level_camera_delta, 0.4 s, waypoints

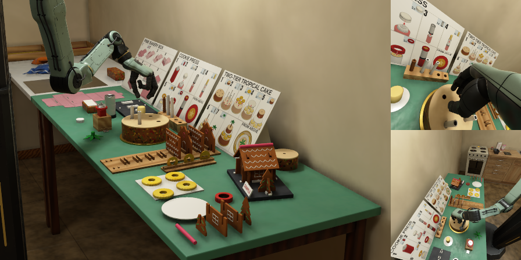R -218 684 2524, 1 100 -3, 99 -1 -10, 28, tips 19 33 148, 31 79 150, 8 80 150, -13 49 80. Base. Camera 855, 0 32 95, 100 0 0

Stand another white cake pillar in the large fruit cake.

R616514596503500500501t500499500i500501500m500501500r500500500
